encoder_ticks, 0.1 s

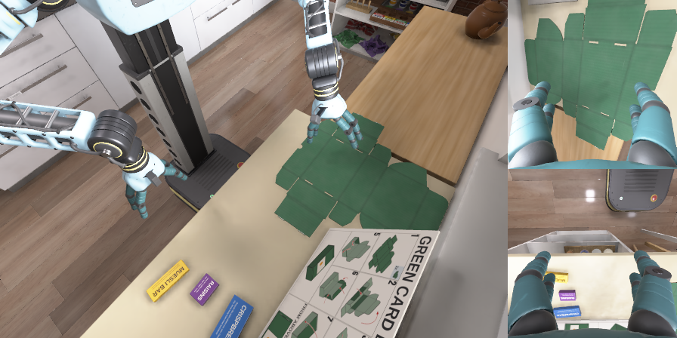R joints -9 77 -18 124 63 -76 -51, 332 -339 889, 0 0 -100, 0 100 0, 112, tips 19 -66 131, 19 66 131, -19 66 131, -19 -66 131. L joints 61 23 -83 75 46 -62 66, 592 82 872, 41 -7 -91, -91 -13 -40, 112, tips 19 66 131, 19 -66 131, -19 -66 131, -19 66 131. Torso joints 781. Base. Camera 718 -396 1443, -36 39 -85, 78 62 -5
1946,2922,1847,3463,2769,1180,1462,112,19,-66,131,19,66,131,-19,66,131,-19,-66,131,2738,2314,1108,2907,2575,1346,2798,112,19,66,131,19,-66,131,-19,-66,131,-19,66,131,781,0,0,2048

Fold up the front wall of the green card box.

1945,2923,1848,3463,2770,1180,1462,112,19,-66,131,19,66,131,-19,66,131,-19,-66,131,2813,2377,997,2889,2598,1511,2445,112,19,66,131,19,-66,131,-19,-66,131,-19,66,131,781,0,0,2048
